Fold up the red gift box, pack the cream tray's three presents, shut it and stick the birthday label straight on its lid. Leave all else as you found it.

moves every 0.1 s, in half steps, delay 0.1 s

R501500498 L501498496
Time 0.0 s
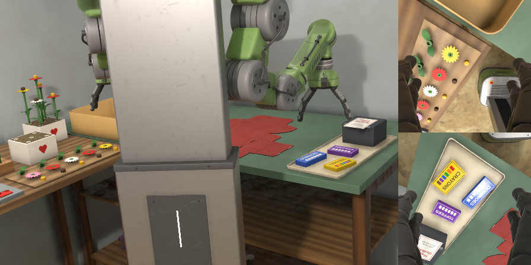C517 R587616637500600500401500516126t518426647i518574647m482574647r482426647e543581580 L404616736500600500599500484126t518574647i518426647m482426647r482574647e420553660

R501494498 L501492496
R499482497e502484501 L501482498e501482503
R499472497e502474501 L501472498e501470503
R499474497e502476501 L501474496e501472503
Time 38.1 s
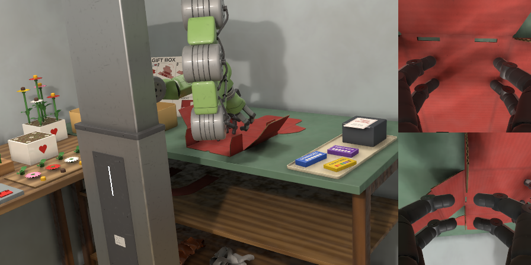C517 R525635691529587539425495566022t518481631i518519631m482519631r482481630e497602594 L509655739500600499569500573078t518547647i518453647m482454647r482547647e446594695

R503502502
R502504504 Li500508501
R502502504
hold
hold
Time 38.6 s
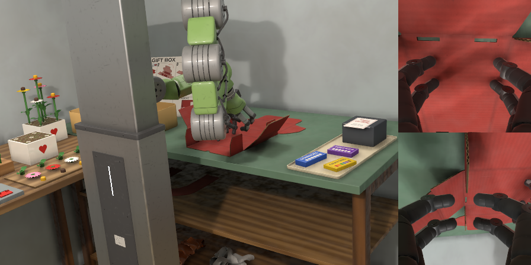C517 R526635692529587539425495566022t518481631i518519631m482519631r482481630e497602594 L509655739500600499569500573078t518547647i518453647m482454647r482547647e446594695

R501520503t500501500i500499500m500498500r500501500 L494524498
R499540502t500501499i500497499m500497499r500503499 L494528498
R499546502t500505497i500491496m500491496r500508496 Lm500501500r500498500
R501544503t500501500i500499500m500499500r500501500
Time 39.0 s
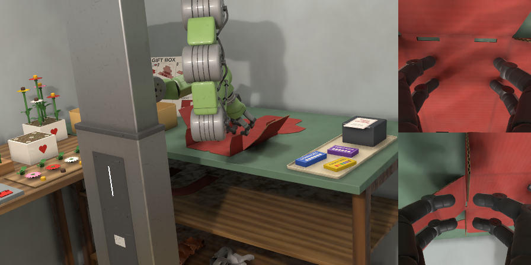C517 R525641692529587539425495566020t518482630i518517630m482517630r482483630e497602593 L509655739500600499569500573078t518547647i518452647m482453647r482547647e447594695

R501526503t500504499i500494498m500494498r500505498 Lm500500501
R502510501t500500502i500502502m500502502r500498502 Li500509501m500500501
Rt500501500i500498500m500498500r500502500
R501500503500502500500t500501501i500499502m500499502r500500502 Lr500498501
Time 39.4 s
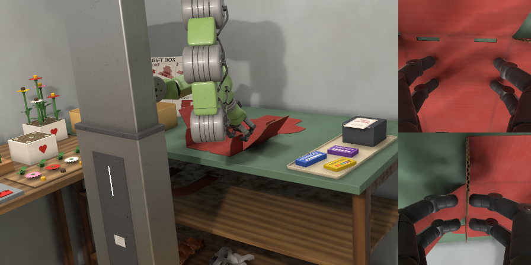C517 R526645691529587539425495566013t518485630i518513629m482513629r482486629e497603592 L509656739500600499569500573079t518547647i518452646m482453647r482547646e447594695

Rt500505500i500496501m500496501r500503501
R501502503500500500500i500496501m500496501r500504501
Rt500505500i500495500m500495500r500504500
Rt500504500i500495500m500495500r500505500 Lr500497501
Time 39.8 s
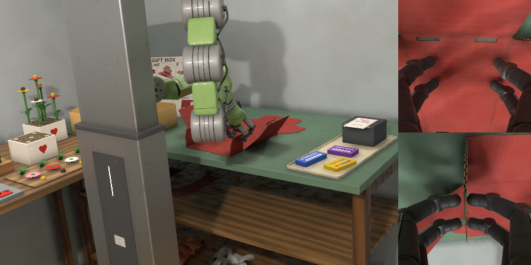C517 R525645692530587539426495567005t518489630i518510631m482510631r482489630e497603592 L509656739500600499569500573079t518547647i518452646m482453647r482547646e447594695

Ri500495500m500495500r500505500 Li500510501
Rt500499500i500499500m500496500r500505500 Lr500497502
Rt500499500i500498499m500499500r500501500
Rt500506496i500489493m500490493r500509494
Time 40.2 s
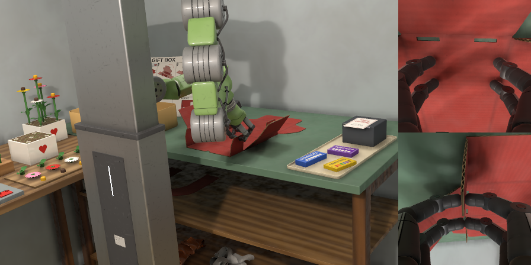C517 R525645691530587539426495567001t518490631i518507631m482506631r482493631e497603592 L509655739500600499569500573079t518547647i518452646m482453647r482547646e447594695

Rt500513491i500481486m500482485r500517486
Rt500517488i500476481m500477480r500523481
Li500511501
Ri500475481m500478483r500522484
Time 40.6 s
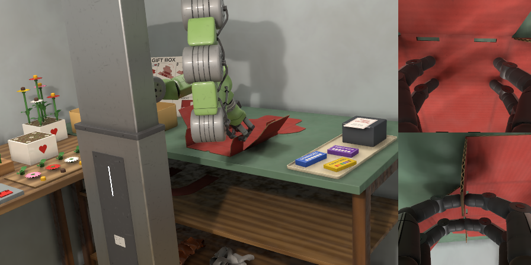C517 R525645692529587539426495567000t518492630i518507631m482504629r482494629e497603592 L509655739501600500569500573079t518547647i518452646m482453647r482547647e446594695

Ri500475480
R503500502 Lr500498500
R507498504
R509496508 Lm500499500
R510494514 Li500512501
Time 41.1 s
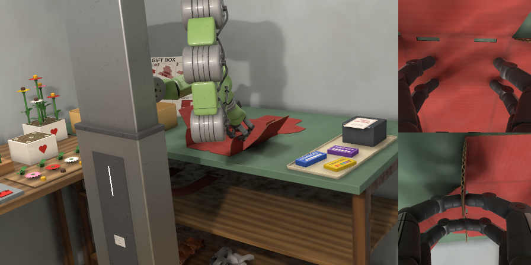C517 R525645692529587539426495567000t518492630i518507631m482505629r482494629e497603593 L509655739501600500569500573079t518547647i518452646m482453647r482547647e446594695

R515494517498500499500
R520494523494500501500
R521496529491500503500 L494528498r500497501
R524498533488500507500
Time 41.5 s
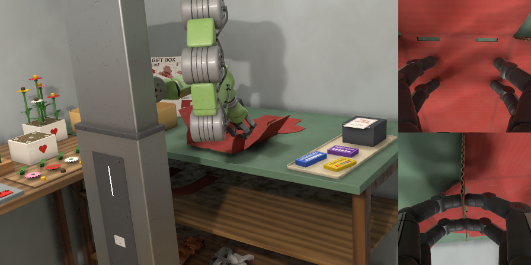C517 R528644694528588538426495567000t518492630i518506631m482505629r482494629e497604597 L510656739500600500568500573077t518547647i518453646m482455646r482548646e447594695

R525502534486500510500 Lr500496501
R525508534485500512500 Lm500496501
R525514534485502512500 Li500509502m500495501r500495501
R525518531486502510500
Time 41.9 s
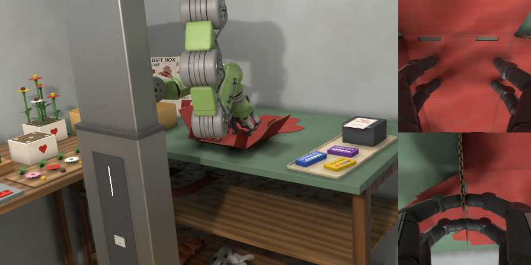C517 R532644700521593529426496567000t518492629i518506630m482505629r482494629e499605611 L510655739500600500568500573076t518547647i518454646m482456646r482549647e447594695

R524524528486500510500 Lm500494501
R522528525486502510500 Li500509502m500494501r500495501
R519532522486502510500 Lm500493500r500495500
R515532517489502509500 Li500509501r500495500
